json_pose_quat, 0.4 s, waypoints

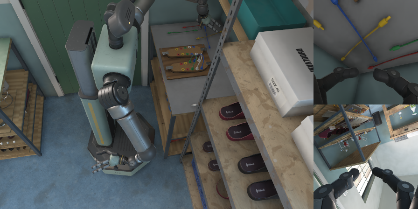R -78 -310 567, -99 9 -7, -11 -95 30, 22, tips 0 -21 145, 23 103 129, 0 19 147, -23 103 129. L 568 628 893, 28 38 -88, -90 43 -10, 22, tips 0 21 129, 23 -100 131, 0 -19 131, -23 -100 131. Base. Camera 279 -859 2089, -1 54 -84, 100 8 4
{"right": {"position": [-0.078, -0.310, 0.567], "rotation": [0.072, 0.717, -0.145, -0.678], "gripper": 0.022, "thumb": [0.000, -0.021, 0.145], "index": [0.023, 0.103, 0.129], "middle": [0.000, 0.019, 0.147], "ring": [-0.023, 0.103, 0.129]}, "left": {"position": [0.568, 0.628, 0.893], "rotation": [0.229, -0.528, 0.814, 0.084], "gripper": 0.022, "thumb": [0.000, 0.021, 0.129], "index": [0.023, -0.100, 0.131], "middle": [0.000, -0.019, 0.131], "ring": [-0.023, -0.100, 0.131]}, "base": [0.000, 0.000, 0.000]}

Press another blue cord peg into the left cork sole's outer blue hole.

{"right": {"middle": [0.000, 0.019, 0.146]}, "left": {"position": [0.581, 0.703, 0.831], "rotation": [0.187, -0.699, 0.683, 0.099], "thumb": [0.000, 0.021, 0.128], "index": [0.023, -0.104, 0.128], "ring": [-0.023, -0.104, 0.128]}}
